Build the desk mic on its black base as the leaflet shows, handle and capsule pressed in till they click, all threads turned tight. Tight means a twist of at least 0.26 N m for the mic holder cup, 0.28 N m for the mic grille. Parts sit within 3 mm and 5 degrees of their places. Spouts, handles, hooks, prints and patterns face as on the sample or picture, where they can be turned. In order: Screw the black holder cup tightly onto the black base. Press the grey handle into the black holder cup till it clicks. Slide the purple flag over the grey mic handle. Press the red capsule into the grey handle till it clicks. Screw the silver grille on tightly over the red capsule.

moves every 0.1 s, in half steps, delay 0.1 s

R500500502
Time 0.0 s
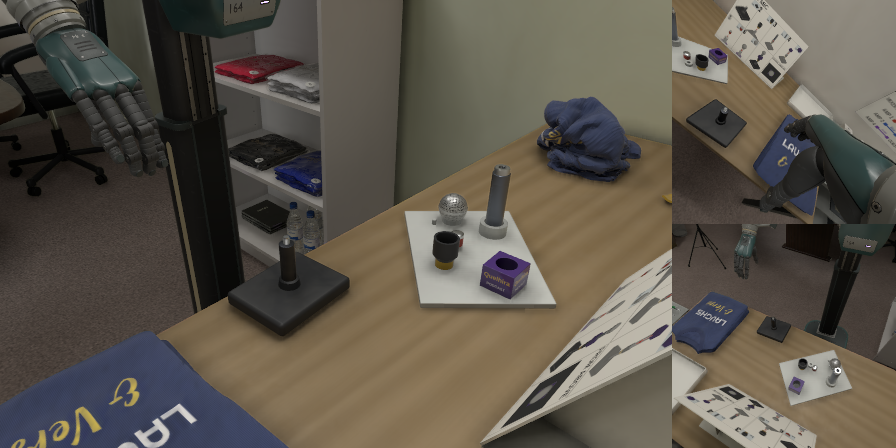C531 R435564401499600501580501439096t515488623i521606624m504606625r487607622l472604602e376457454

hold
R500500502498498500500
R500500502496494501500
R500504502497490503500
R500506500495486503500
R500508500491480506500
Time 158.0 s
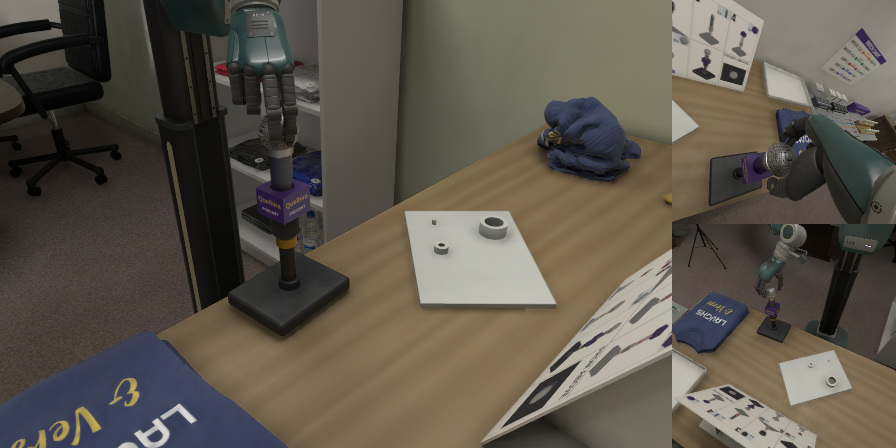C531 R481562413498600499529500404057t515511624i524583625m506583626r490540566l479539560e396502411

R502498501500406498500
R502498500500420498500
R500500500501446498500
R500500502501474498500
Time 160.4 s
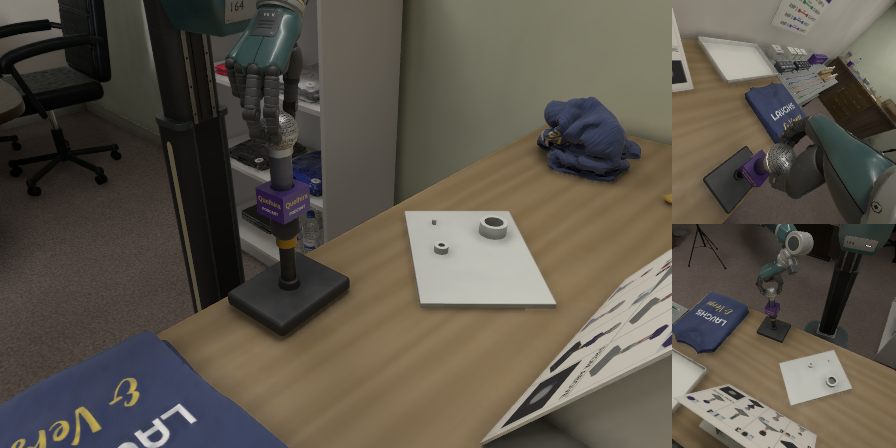C531 R481562413500600499455499411042t515518624i524574625m506576625r491540560l479540554e415499407

R495502505500622502500m500478493r500501498l500501498
R495500505500622500500e542494504
R497502505500622500500
R498502507500622500500r499501499l500501499
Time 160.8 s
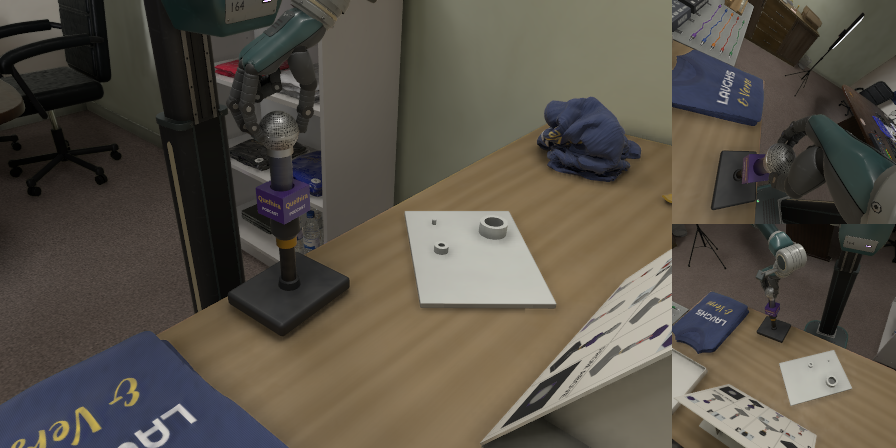C531 R481562412499600498403498475042t515518624i524574625m506576626r491541558l479540552e429492408

R498502507502620500500e488516495
R500502506501620498500
R500504506500616498500i498480495r500501499l500501499
R500506506500604500500
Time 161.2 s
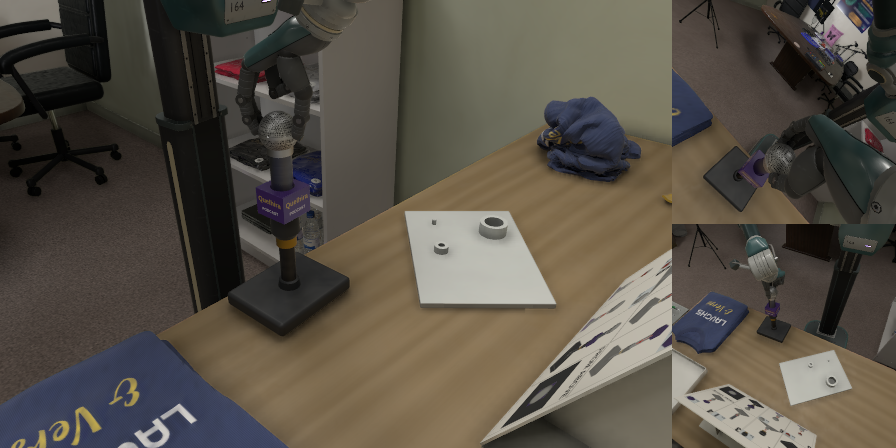C531 R480562413498600498417499556042t516518624i524574625m506575626r490541557l478541552e428495408

R501508506502588500500
R501510506501572498500
R501510504500558498500
R501512504500544498500
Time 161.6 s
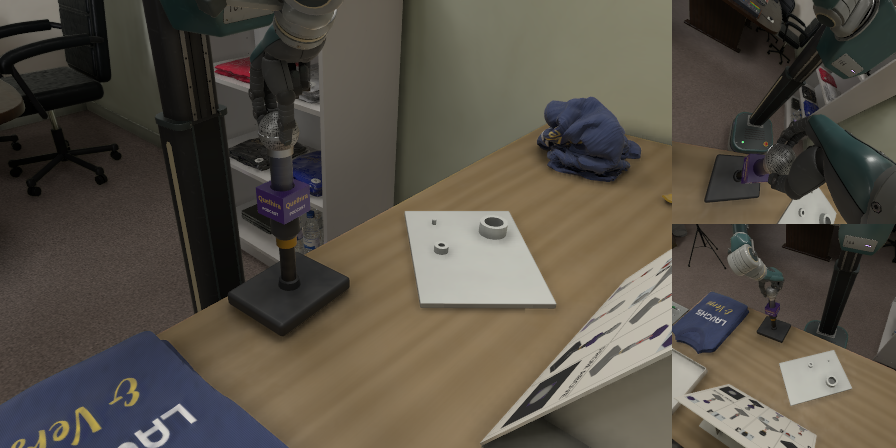C531 R480562413498600499462500592042t515517624i524573625m506575625r490542556l478542551e418499407

R503512503500536498500
R503512503501532498500
R501512504501532498500t502541486i497482495m499480493r500501500
R501512504500530498500
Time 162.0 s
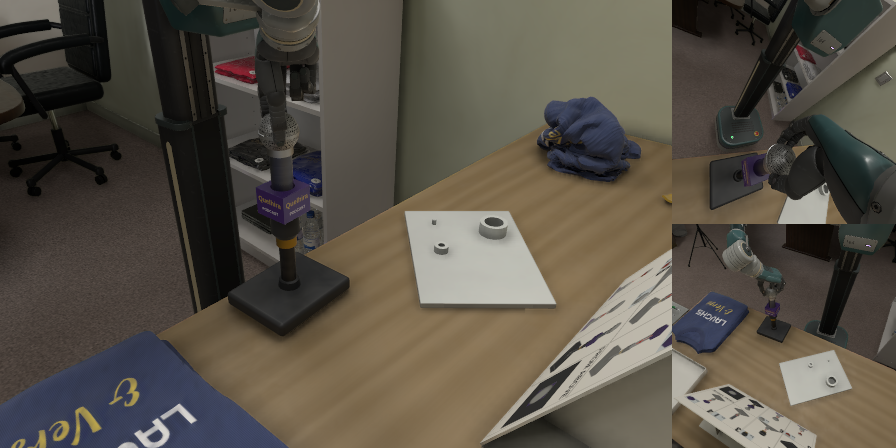C531 R480563413498600499486500599042t515517624i525573625m506575625r490542556l478542551e412500407

R503512503500530498500
R503512503500530498500
R503512503500532498500
R505512503500532498500
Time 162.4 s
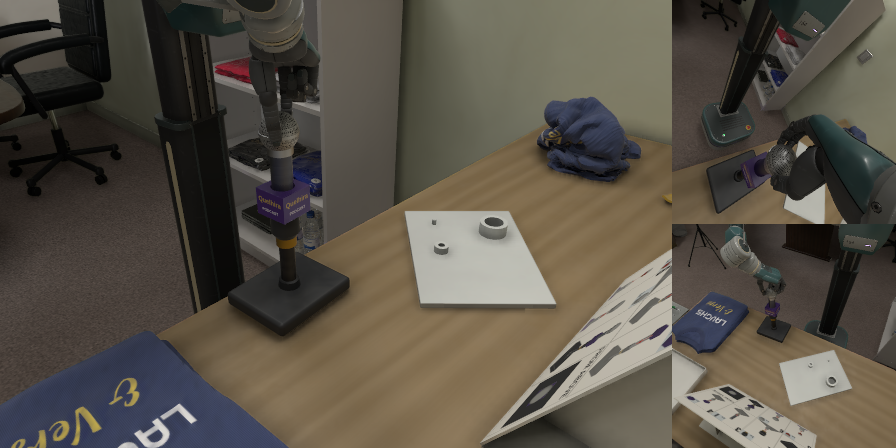C531 R480563414498600499507501600042t511516624i524572625m506575625r490543556l478542551e407502408

R504512501500532498500t508541487
R504510501500530498500
R504510501500528500500
R506512500500520498500
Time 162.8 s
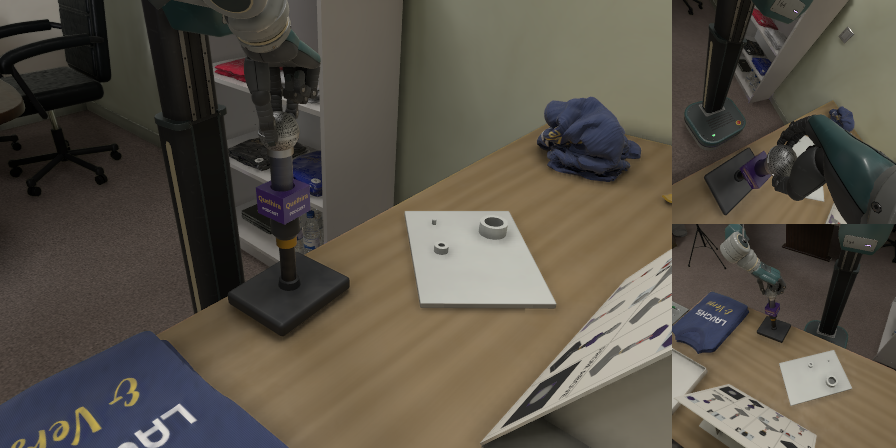C531 R479563414498600499527501596042t509516624i524571625m507575625r490543556l478542551e401503409

R506512500500516498500
R506510500500514498500
R506510500500512498500
R506510500500512498500
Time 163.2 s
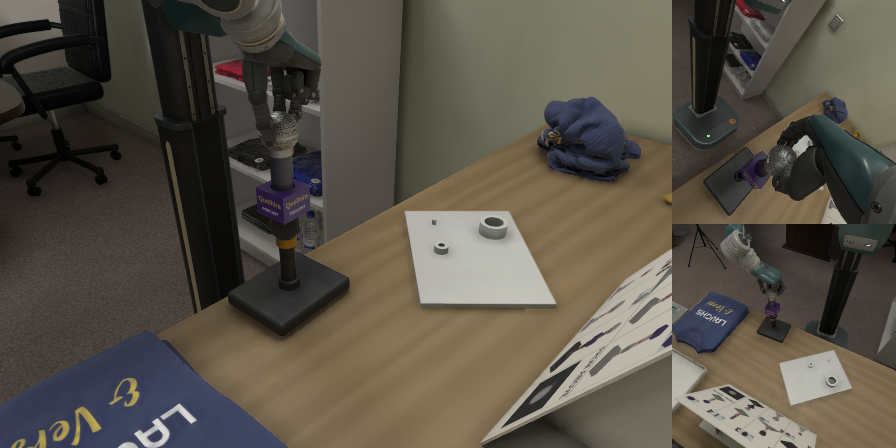C531 R480563414498600499536501593042t509516623i524571625m507575625r490543556l478542551e399504409

R506510500500512498500
R506510500500512498500
R506510499500512498500
R506510499500514498500
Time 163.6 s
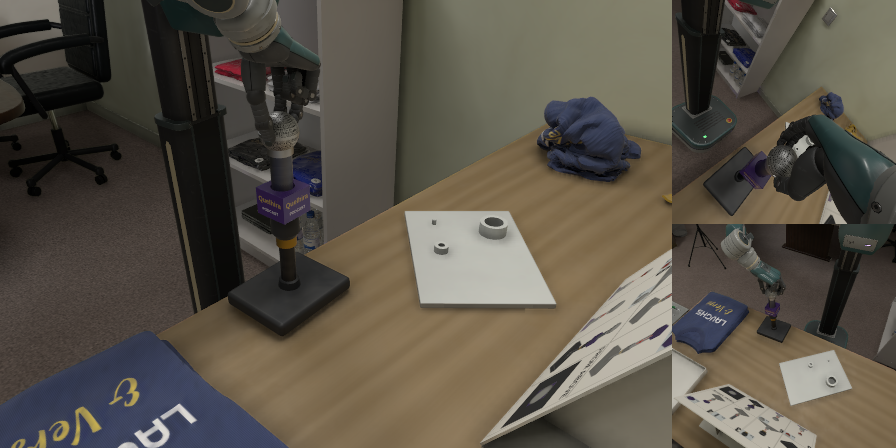C531 R479563414498600500542501591041t506516623i525570625m507575625r490543556l478542551e397505410

R508510498500514498500
R508510498500514498500t515541487i497484496
R502500501500498500500
hold
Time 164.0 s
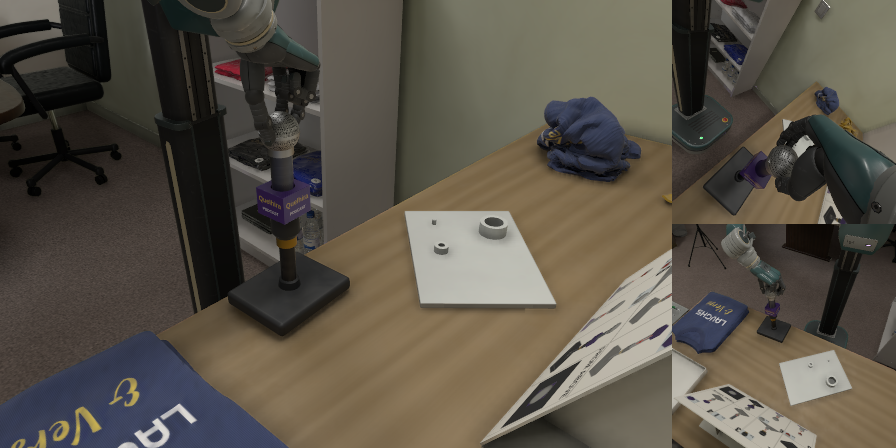C531 R479563414498600500547501588041t504517623i525570624m507576625r490543556l478542551e395506410

hold
Rt516542487m498478492
hold
Rt511528494i497489497m499485496
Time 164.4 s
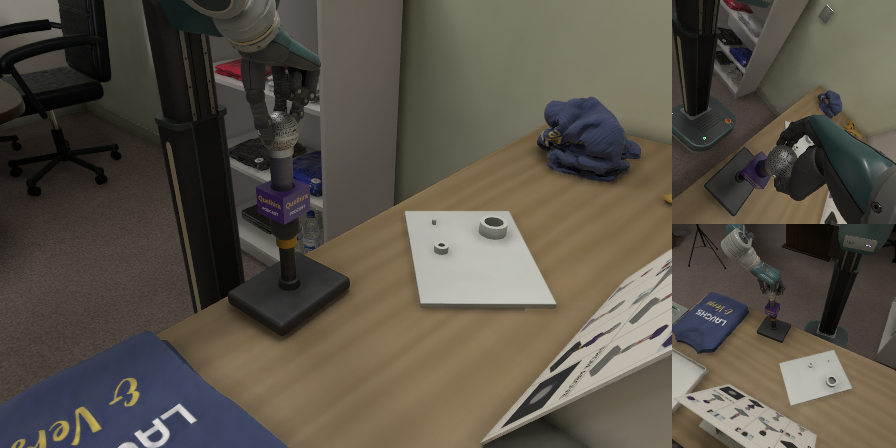C531 R479563414497600500544501590041t506517623i525570625m506575625r490543556l478542551e396506410

Rt503507500i499497500m500496500
R502500501t500499500i500501500m501501500
R502498501t500499500i500502500m500502500
R502490500t501499500i500503500m500502500
R502470500t501499500i500503500m500502500
R500448502t503495500i500507500m500506500r500499502l500499501
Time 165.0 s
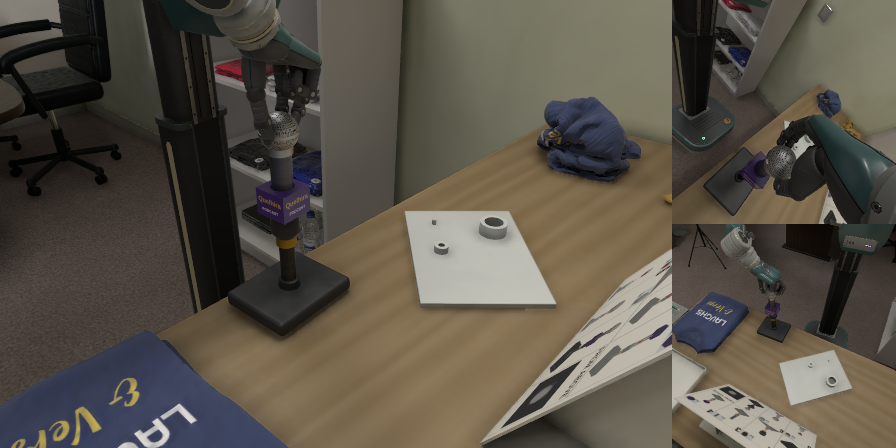C531 R480562414497600500545501589047t506514623i525573625m507578626r490543556l478542551e396506410

R497432505500500498500t506491500i499513500m500511499r500498504l501497503
R497428505499500496500t507488500i499516500m500515499r500499503l500498504
R499440502t506491501i499513500r500499506l501498506
R500456502i499507500m499505500r500499505
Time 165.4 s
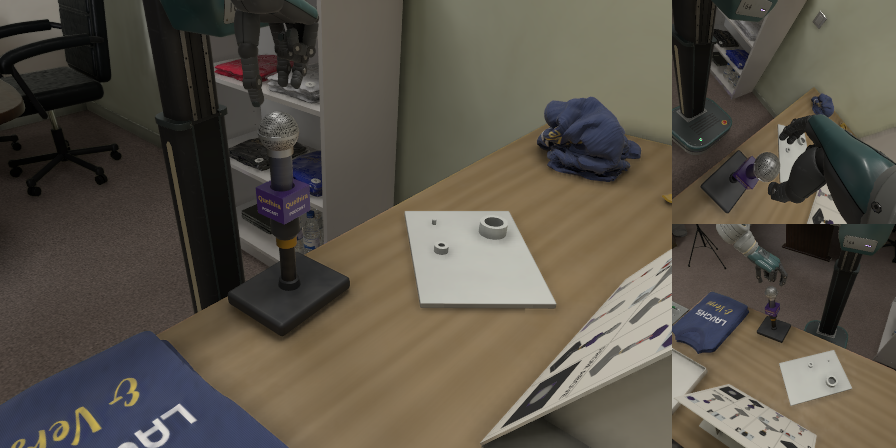C531 R480548414499600500545501589070t512504624i525588625m507590625r490541559l478540554e394504411

R500476502l501500504
R501490504t501500500r500500502l500500502
R499498504m500499500r500500502l500500502
hold
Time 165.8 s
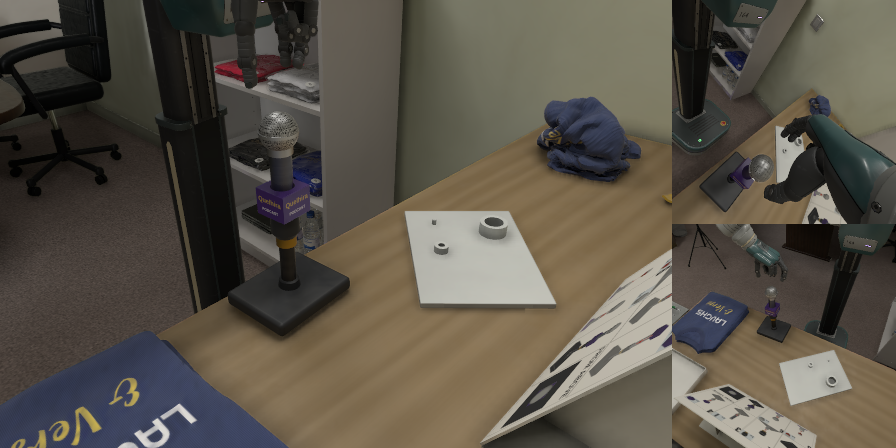C531 R480544414499600500545501589077t514501624i524592625m506593625r490540564l479539559e395503411

hold
hold
hold
hold
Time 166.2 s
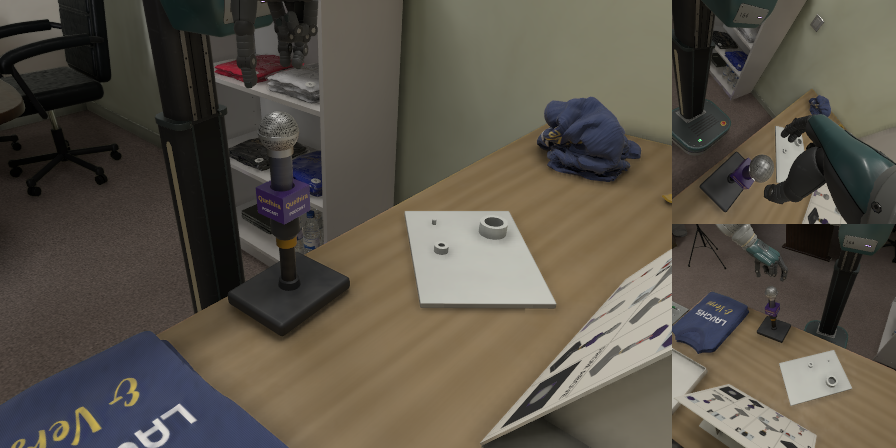C531 R480544414499600500545501589076t515501624i524592625m506592625r490540566l479539560e395503411

hold
hold
hold
hold
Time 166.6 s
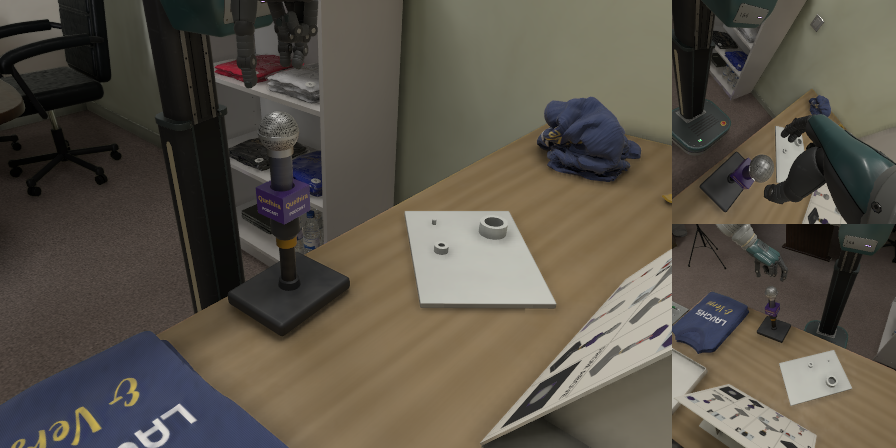C531 R480544414499600500545501589076t515501624i524592625m506592625r490540566l479539560e395503411

done
